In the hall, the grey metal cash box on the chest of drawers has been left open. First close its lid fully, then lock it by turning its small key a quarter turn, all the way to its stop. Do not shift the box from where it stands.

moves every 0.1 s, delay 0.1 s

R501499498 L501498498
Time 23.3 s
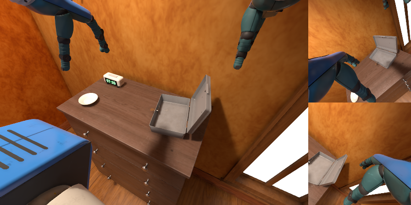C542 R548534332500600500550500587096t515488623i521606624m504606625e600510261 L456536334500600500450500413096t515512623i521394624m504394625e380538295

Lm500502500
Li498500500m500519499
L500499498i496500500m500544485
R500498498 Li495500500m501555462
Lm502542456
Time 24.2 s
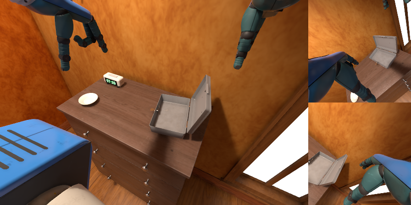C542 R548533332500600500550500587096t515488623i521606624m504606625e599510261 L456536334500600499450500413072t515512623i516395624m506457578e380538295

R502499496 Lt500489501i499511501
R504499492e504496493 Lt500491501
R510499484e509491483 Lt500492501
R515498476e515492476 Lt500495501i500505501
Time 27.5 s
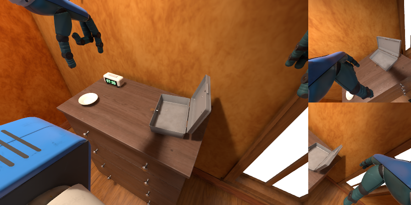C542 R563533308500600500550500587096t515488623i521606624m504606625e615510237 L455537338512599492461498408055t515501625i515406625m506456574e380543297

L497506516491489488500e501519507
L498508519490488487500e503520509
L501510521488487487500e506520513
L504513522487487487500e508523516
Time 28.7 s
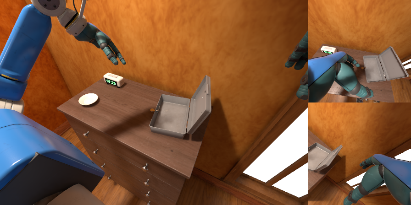C542 R564533308500600500550500587096t515488623i521606624m504606625e615510237 L472555364565564460496450414055t515501625i515406625m506456574e397568320

L557518513483493499500e542507533
L562518509483494501500
L564516505485494504500
L565514500488494507500e546492527
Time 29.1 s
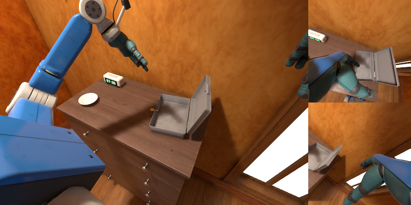C542 R563533308500600500550500587096t515488623i521606624m504606625e615510237 L495562370569553451503430428055t515501625i515406625m506456574e414569332

L566512496490494509500e547485525
L564510492493494511500e548481522
L560509490495493512500e549479519
L556508488498493513500e548476515
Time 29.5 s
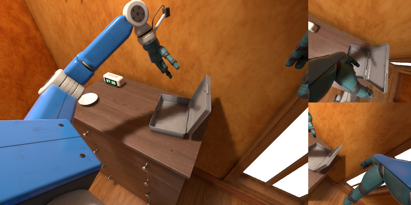C542 R563533308500600500550500587096t515488623i521606624m504606625e615510237 L520568368565556449518423439055t515501625i515406625m506456574e433562341

L551507488501492514500e545473511
L546505488504492514500e545470508
Re500501501 L539503490506491514500e542469504
L534501492508491513500e539467501
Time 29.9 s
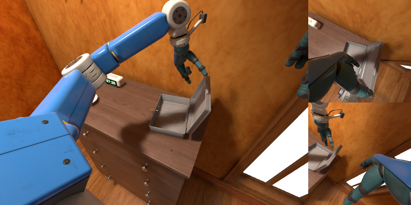C542 R563533308500600500550500587096t515488623i521606624m504606625e614509237 L540571365558568456539429441055t515501625i515406625m506456574e451551345

L529499494510490512500e535470498
L524497496511490511500e535471496
L519495498511490510500e531473494
L515493500512491509500e526471492
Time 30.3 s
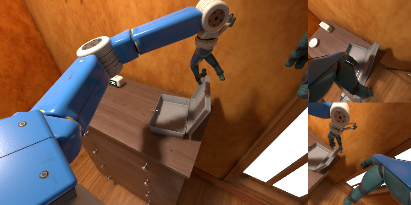C542 R563533308500600500550500587096t515488623i521606624m504606625e614510237 L551572364550582474558445439055t515501625i515406625m506456574e464539344

L512493502512492507500e523474492
L510491503511492506500e520477491
L507491503510493504500e517481492
L505491503509494504500e514484492
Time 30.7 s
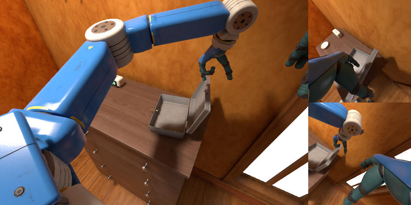C542 R563533308500600500550500587096t515488623i521606624m504606625e614510237 L556570366544590492570461440055t515501625i515406625m506456574e472529341

L503492502507495503500e511489494
L502493501506497502500e509491495
L500495501504498501500
hold
